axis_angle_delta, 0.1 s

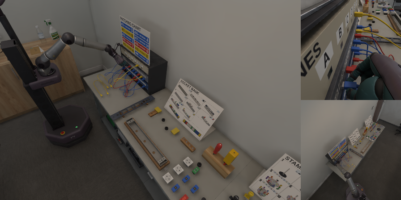R 758 -272 939, 59 -10 -80, -9 -99 6, 0, tips 9 39 122, 16 60 126, 7 45 62, -10 43 56, -22 42 51. Base. Camera 162 -1588 1842, 40 59 -70, 84 -55 2

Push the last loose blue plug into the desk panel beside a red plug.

position: 0.9 0.5 0.0; rotation: 0.12 -0.48 0.87 0.9; thumb: 0.9 2.8 -1.3; index: 0.6 -3.3 -1.6; middle: 0.0 0.0 0.0; ring: 0.0 0.0 0.0; little: 0.1 -0.1 0.0
base: 0.0 0.0 0.0
